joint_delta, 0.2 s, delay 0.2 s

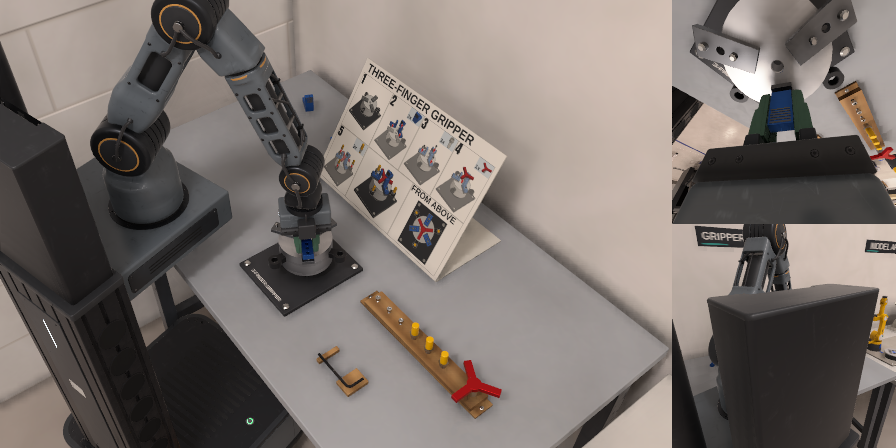R joints 64 24 134 1 22 -110, 199 -288 115, 0 0 -100, 71 -71 0, 22. Torso joints 564. Base. Camera -525 -938 1162, 55 43 -72, 61 -79 -1

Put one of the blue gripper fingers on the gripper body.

R501509499504491495514 B500500500
